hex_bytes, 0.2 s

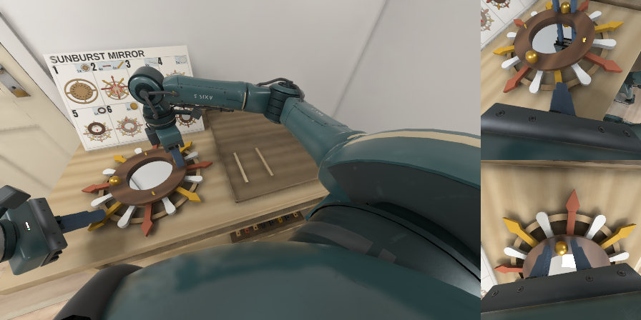R -189 338 338, 0 100 -1, 54 -1 -84, 38. L -328 352 164, 33 70 64, 67 30 -67, 0. Base. Head -37 46. Camera 1188, 0 72 70, 100 0 0

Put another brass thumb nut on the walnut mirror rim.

800800800800800800A7F800800800800800800FEE800800800800800
